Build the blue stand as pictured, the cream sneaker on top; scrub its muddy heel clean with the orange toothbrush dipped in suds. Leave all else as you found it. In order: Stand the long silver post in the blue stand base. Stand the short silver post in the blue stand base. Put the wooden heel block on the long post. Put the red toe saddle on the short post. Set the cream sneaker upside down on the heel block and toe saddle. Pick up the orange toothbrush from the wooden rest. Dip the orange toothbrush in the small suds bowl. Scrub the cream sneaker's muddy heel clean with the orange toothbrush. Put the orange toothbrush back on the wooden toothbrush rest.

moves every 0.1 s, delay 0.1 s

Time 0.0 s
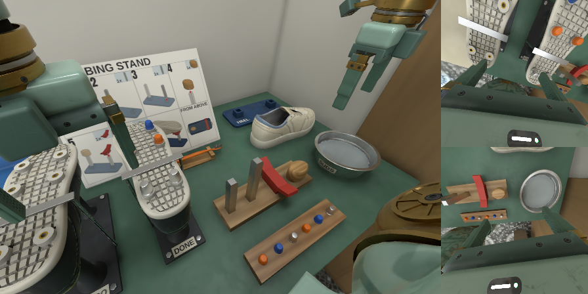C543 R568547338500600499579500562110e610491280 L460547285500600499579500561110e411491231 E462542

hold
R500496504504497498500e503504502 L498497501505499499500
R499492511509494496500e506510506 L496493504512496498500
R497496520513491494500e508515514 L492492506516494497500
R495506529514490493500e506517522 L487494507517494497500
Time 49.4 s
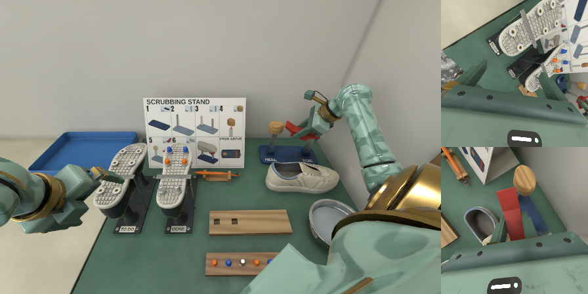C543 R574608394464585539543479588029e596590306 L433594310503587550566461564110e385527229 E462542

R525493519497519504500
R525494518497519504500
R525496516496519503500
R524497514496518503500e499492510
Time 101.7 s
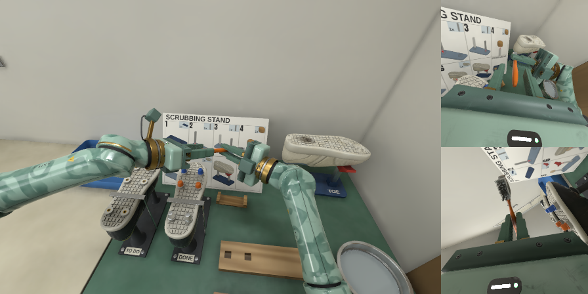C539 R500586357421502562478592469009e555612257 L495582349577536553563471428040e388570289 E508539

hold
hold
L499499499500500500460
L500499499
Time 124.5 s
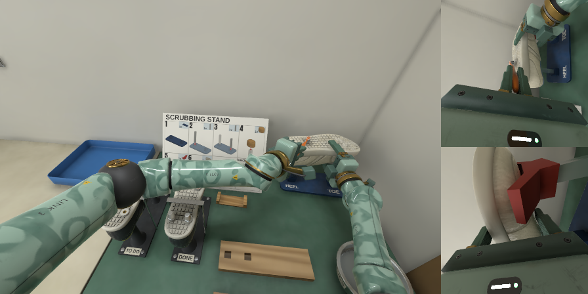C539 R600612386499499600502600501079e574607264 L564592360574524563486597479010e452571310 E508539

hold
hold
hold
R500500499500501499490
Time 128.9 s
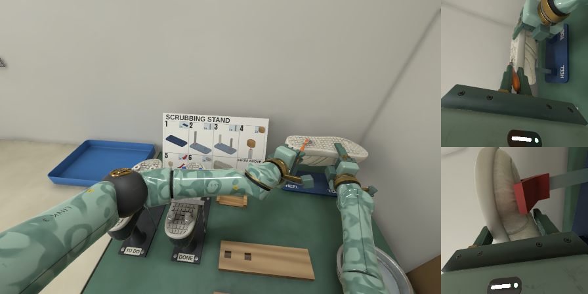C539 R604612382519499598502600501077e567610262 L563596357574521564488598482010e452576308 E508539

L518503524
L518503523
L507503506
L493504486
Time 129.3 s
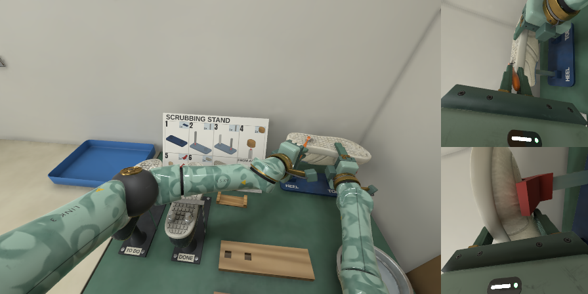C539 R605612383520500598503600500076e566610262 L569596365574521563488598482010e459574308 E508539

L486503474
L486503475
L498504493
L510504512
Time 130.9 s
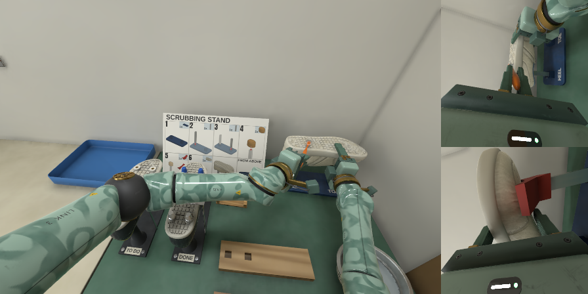C539 R604612382519499598502600501076e567610262 L566596356574521563488598482010e454577307 E508539

L499503498
L499503499
L500504502496503500500
L502505508496504500500
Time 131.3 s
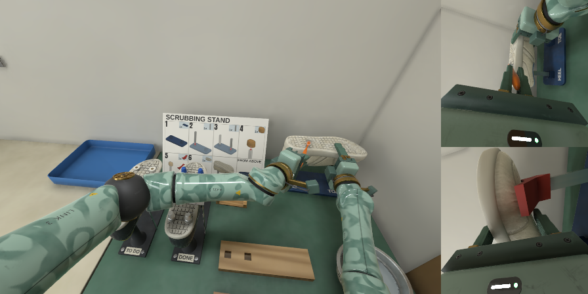C539 R604612383519499598502600501076e567610262 L566596356575521563488598482010e453577308 E508539

L509505519496503500500
L516504528
L520504531
L516505528
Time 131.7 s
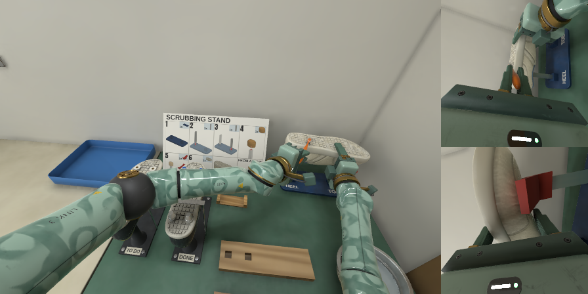C539 R605612383520500598503600500076e567609263 L570597364578520560489598481010e462574307 E508539

L502504506
L488504483
L481504470497500502500e469501508
L484504472
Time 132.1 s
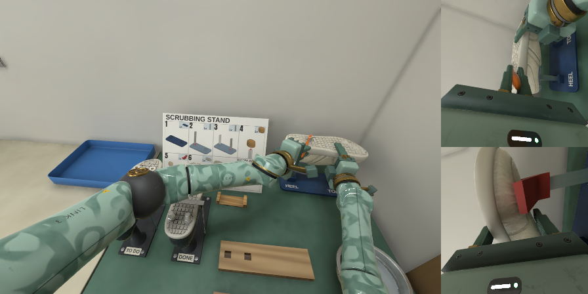C539 R604612383519499598501600501076e567610262 L569597364577520561489598482010e457575308 E508539

L496504495
L509505518
L516504531
L514504528
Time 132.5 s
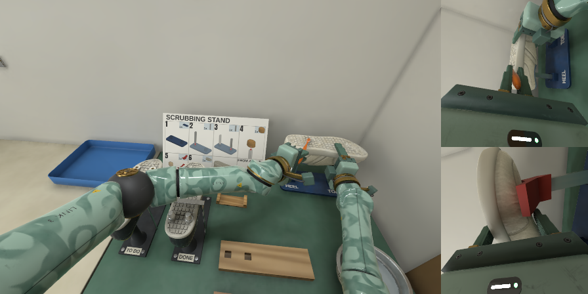C539 R605612383520500598503600500076e567609263 L570597364578520560489598482010e461574308 E508539

L501504506
L488504483
L481504471
L482504473
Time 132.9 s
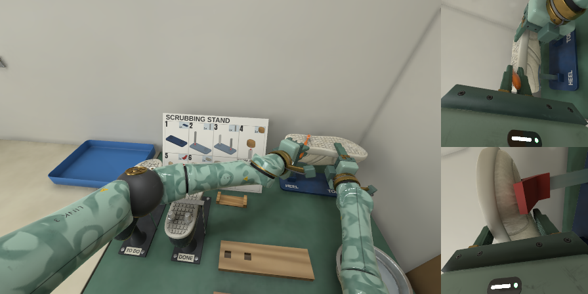C539 R604612383519499598501600501076e566610262 L569597365577520561489598481010e459574308 E508539

L495504495
L509504518
L516504531
L514504527
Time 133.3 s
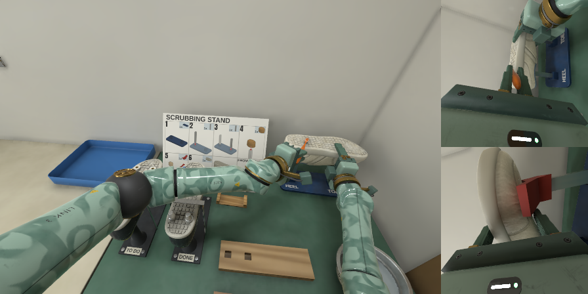C539 R605612383520499598503600500076e567610262 L568597363578520560489598482010e456575308 E508539

L500504506
L487504483
L481504471e469502507
L483505473e475500505
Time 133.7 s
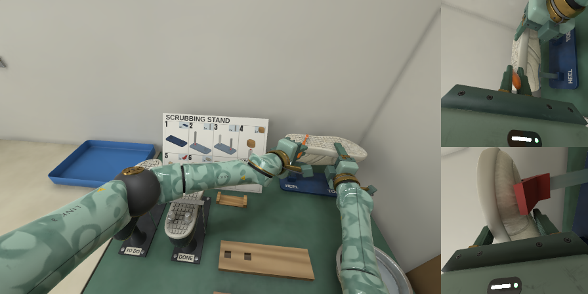C539 R604612383519499598501600501076e566610262 L567597364577520560489598482010e454575308 E508539

L495504495
L508505518
L515504531
L514504527
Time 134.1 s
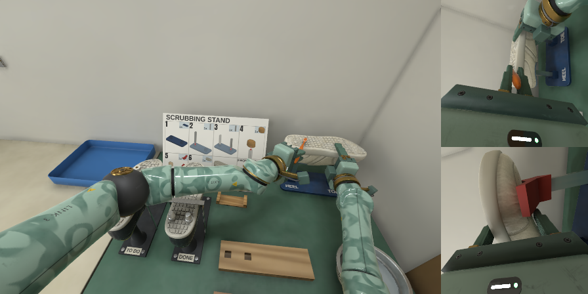C539 R605612383520499598503600500075e567609263 L567597365578520560489598482010e458574309 E508539

L501504506
L488504484
L480504471
L482504473
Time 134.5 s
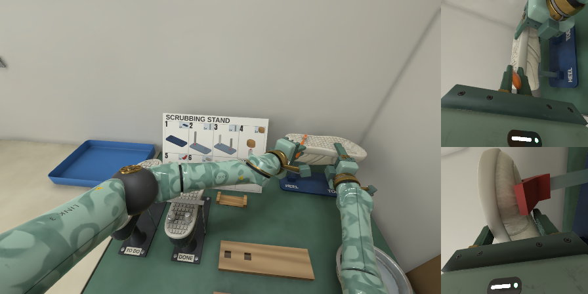C539 R604612383519499598501600501075e567610262 L566597364577520560489598482010e453575308 E508539

L496504495
L509505518
L517504531
R499500501500499500508 L515504527
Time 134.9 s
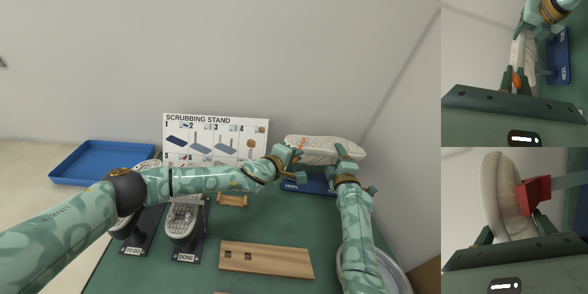C539 R605612383520499598503600500075e567610262 L565597363578520560489598482010e453575309 E508539

L502504505
L489504483
L482504471e472502505
L483504470e474500505
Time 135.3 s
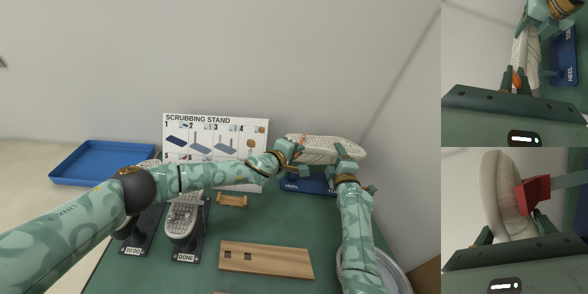C539 R605612383519499598502600500076e567610262 L566597366577520561489598481010e455574308 E508539

L489505480
hold
hold
L498501498
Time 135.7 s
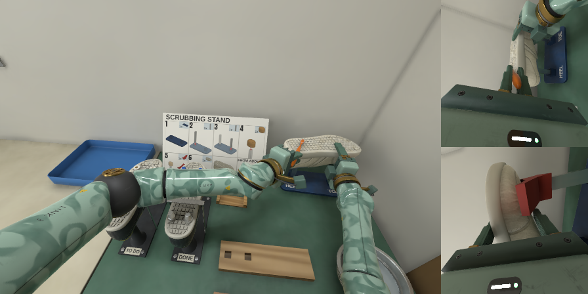C539 R604612383519499598503600501075e567610262 L562596358577520560489598482010e448576309 E508539

R500501500 L493486498
L487468498
R499500499500500500500 L480457498
L477460498
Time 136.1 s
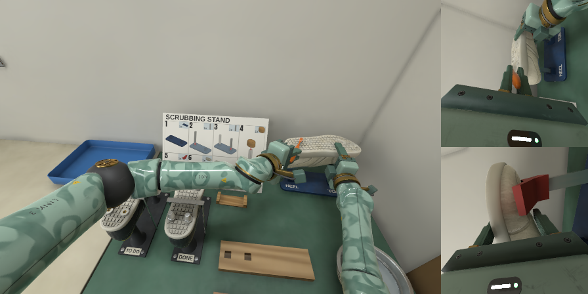C539 R605612383519499598502600500076e566610262 L558588357577523560487597479010e442566313 E508539

L484475498
hold
hold
hold
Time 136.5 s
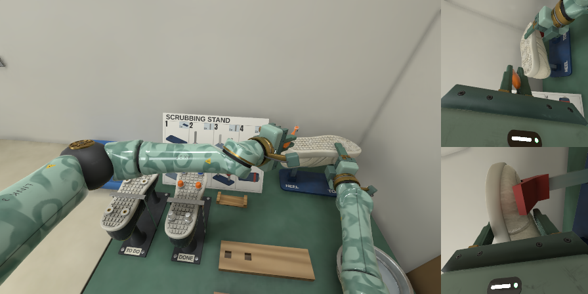C539 R604612383520499598502600501076e567610262 L553580357577523559487597479010e438562314 E508539

hold
hold
hold
R500500499500500500522
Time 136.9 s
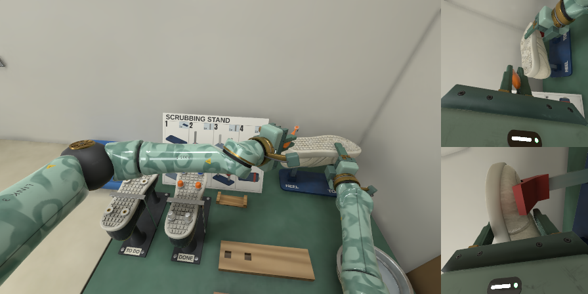C539 R604612383520499598502600501076e567610262 L553580357577523559487597479010e438562314 E508539

hold
hold
R500499500
R497499502500496499500
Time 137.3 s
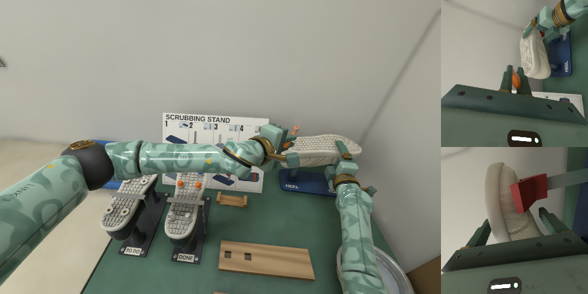C539 R604612383520499598502600501098e567610262 L553580357577523559487597479010e438562314 E508539

R492499504500490499500
R490500505499486500500
R488501506499485500500
R490500504500488500500
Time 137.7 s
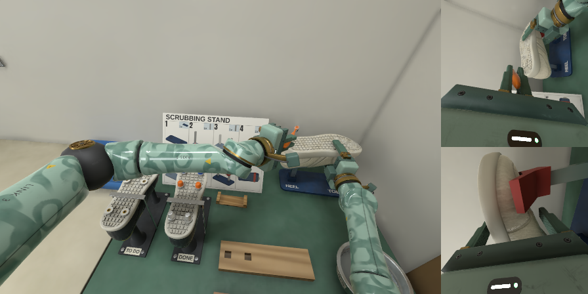C539 R601613385505500600502600500098e575608262 L553580357577523559487597479010e438562314 E508539

R495499501
R499499500500498500500
hold
R500499500500500500473
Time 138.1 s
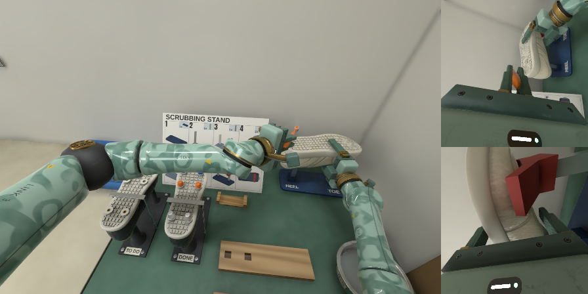C539 R599613386497500600502600500098e576608263 L553580357577523559487597479010e438562314 E508539

hold
hold
hold
hold
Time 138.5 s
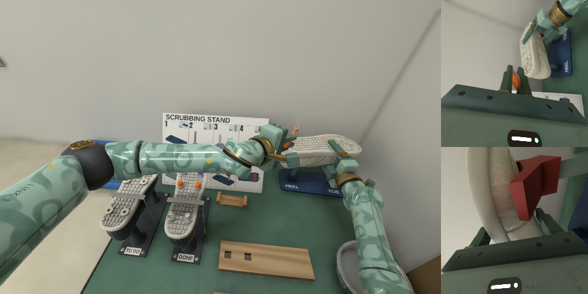C539 R599613386497500600502600500084e576608263 L553580357577523559487597479010e438562314 E508539

hold
hold
hold
R502500498500502499500
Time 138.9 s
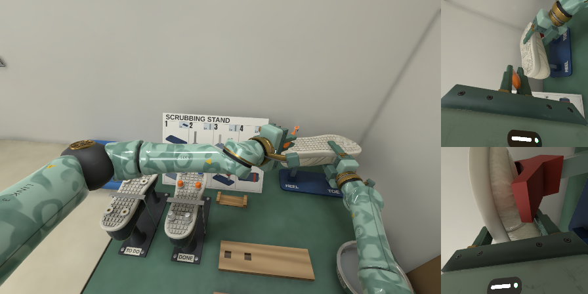C539 R599612386497500600501600500079e576608263 L553580357577523559487597479010e438562314 E508539

R505500497500505499490
R507500496500508499500
R508499496500509499500
R508498496500509499500
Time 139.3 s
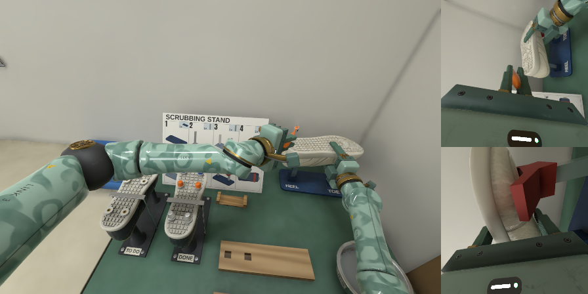C539 R601613384505500600502600500078e574609261 L553580357577523559487597479010e438562314 E508539

R509498496500509499500
R507499496500507500500
R504499497
hold
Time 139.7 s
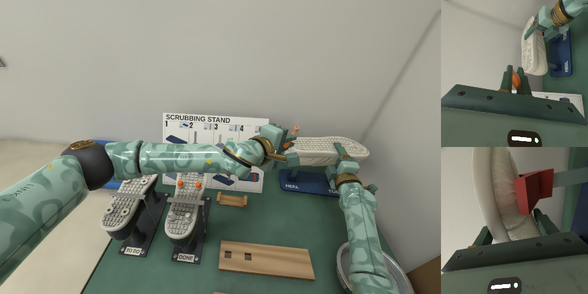C539 R604612383516500599503600500078e571610261 L553580357577523559487597479010e438562314 E508539

hold
hold
hold
hold
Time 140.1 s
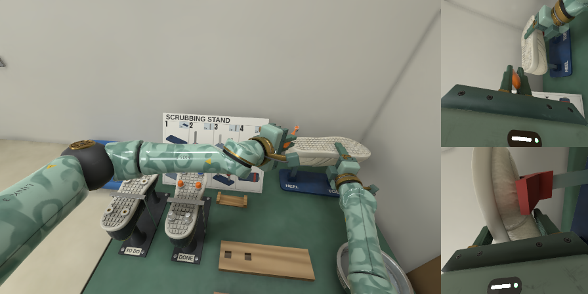C539 R605612383516500599503600500078e571610261 L553580357577523559487597479010e438562314 E508539

R501499500501505501500
R501499500501508501500
R499499500500509500500
R499499499500509500500
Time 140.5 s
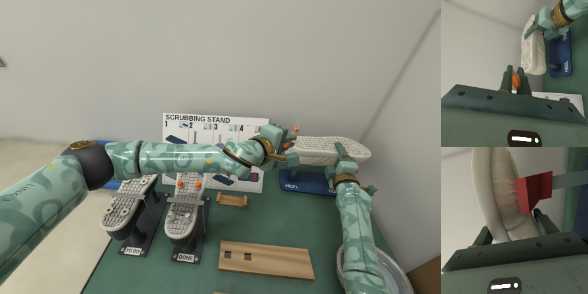C539 R605612383524499597503600500078e564609263 L553580357577523560487597479010e438562314 E508539

R499499499
hold
hold
R500499500500500501532
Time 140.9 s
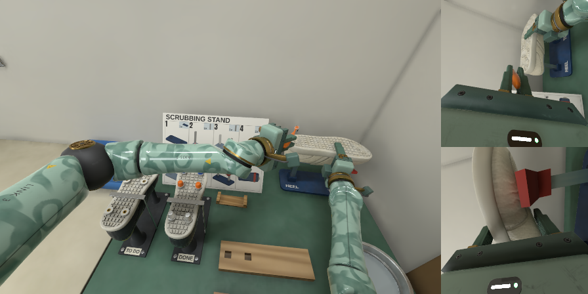C539 R605612383530499595503600500078e561609264 L553580357577523559487597479010e438562314 E508539

hold
hold
hold
hold
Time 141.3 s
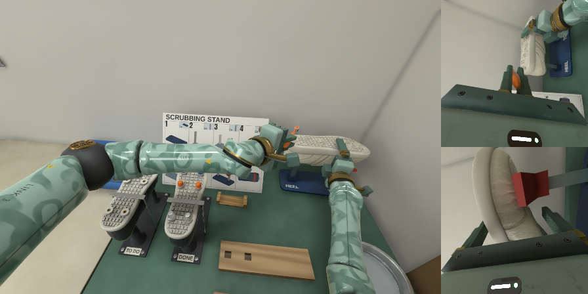C539 R605612383530499595502600500110e560608264 L553580357577523559487597479010e438562314 E508539

hold
R500500497
R498500486500495500500
R496499474500489500500
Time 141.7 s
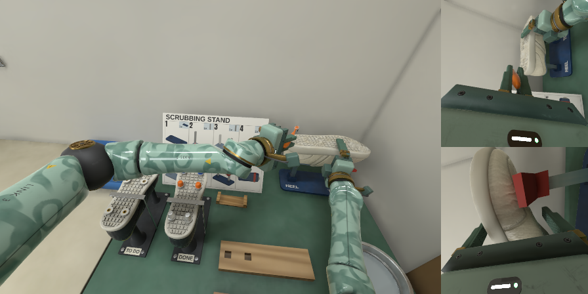C539 R605612383530499595502600500110e560609264 L553580357577523559487597479010e438562314 E508539

R498499467501487500500
R500499467501487501500
R500499467500487501500
R500498469501487501460 L500499500499500499500
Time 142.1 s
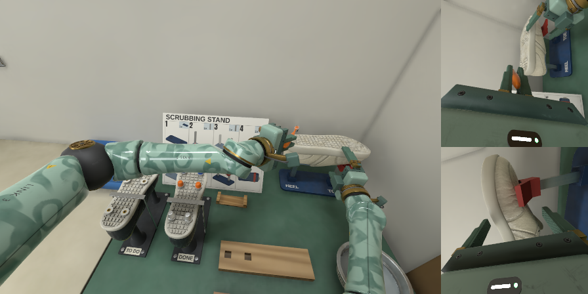C539 R604612369512500599501600500110e566616248 L553580357577523559487597479010e438562314 E508539

R498495478502488504460 L499498500494499496500
R495491487503489508460 L498496499488498492500
R492488492503490510472 L496496498484498490500
R490485491504490510500 L495496498484498489500
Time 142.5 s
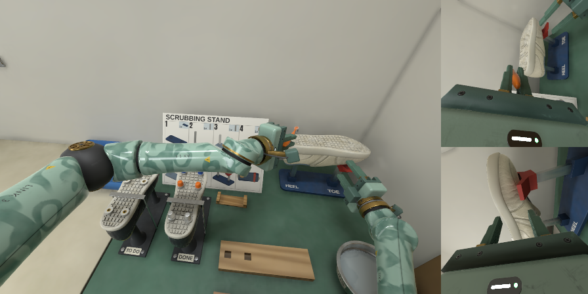C539 R603610361495497600493600502042e574617241 L552579357578524558495594467010e437564314 E508539

R487483490504490509500 L494496497484499489500
R485483489503491509500 L494497496484499489500
R482482489503491508500 L493497496485498490500
R480482489503490508500 L493497497485498490500e492503498
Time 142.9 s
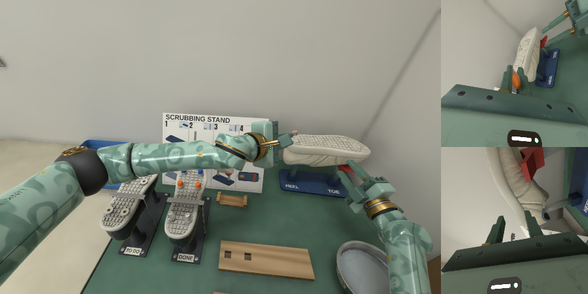C539 R598604357484492598480598505042e577617238 L550577356580525554509585448010e434566313 E508539

R478482488502490508500 L494497497484499490500
R477482488502490508500 L494498497484499490500
R475483488502490508500e500501494 L494498497484499490500
R474483489502490507500e498501495 L494498497484498490500
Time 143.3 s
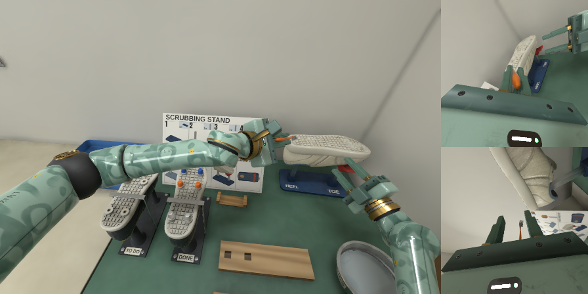C539 R587596352470486594466594504042e578618233 L547577355583525550523566428010e430568311 E508539

R473485489502489507500e499501495 L495498497484498490500
R472486490501489506500e500501496 L496498498484499490500
R472488491501490506500e500500497 L497498498484499490500
R472489493501490506500e500500499 L497498498484499490500
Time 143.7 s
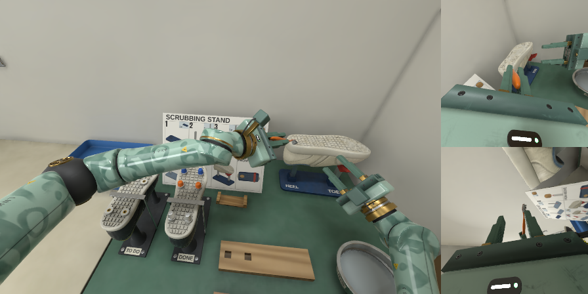C539 R576590347457481588457590499042e578618231 L545576354586524546533542416010e427571310 E508539

R473490494500490506500e500500501 L497498498484499491500
R474491496500489506500 L498498498484499491500
R476493498500489505500 L498498498484498491500
R478494501499490505500 L498498498484498490500
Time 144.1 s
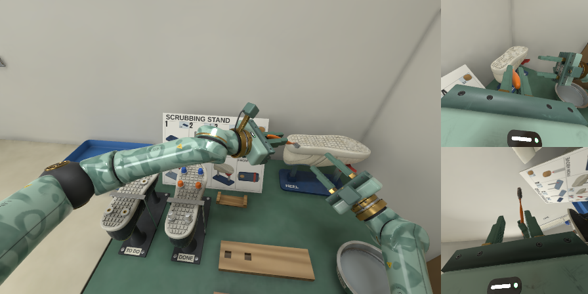C539 R565586345447476581450586492042e578618233 L544575353588523542539516409010e426573309 E508539

R481494503499490505500 L498497498484499490500
R484494505499491505500 L497497499485499491500
R491497504499494503500 L498498499490499495500
R497499501
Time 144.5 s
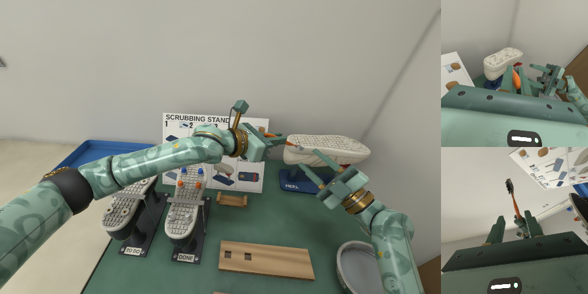C539 R557584347438473574445582483042e579617237 L543574353590520539541490410010e425575308 E508539

hold
hold
hold
hold
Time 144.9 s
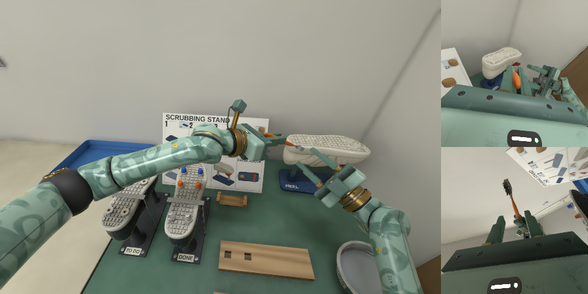C539 R557584347437474573445582483042e580617237 L543574352590520539542489410010e425575308 E508539

hold
R494497506500500499500
R487495513500500498500
R484494517500500498500
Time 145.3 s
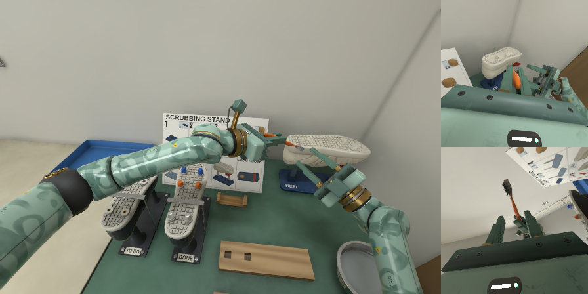C539 R555584348437474573446582483042e579616240 L543574353590520539542489410010e425575308 E508539

R485494516
R485494516500500499500
R487494515
R492496509
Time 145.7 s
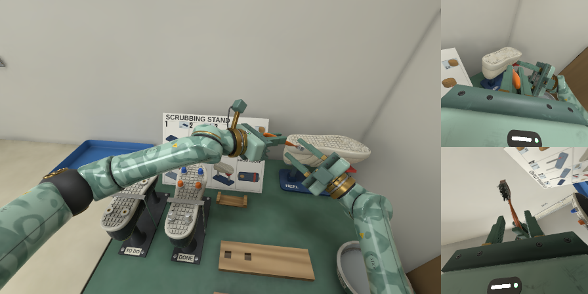C539 R548581356436475573448584483042e577615247 L543574352590520539542489410010e425575308 E508539

hold
R500500499
R500500499
R499500500500500500460
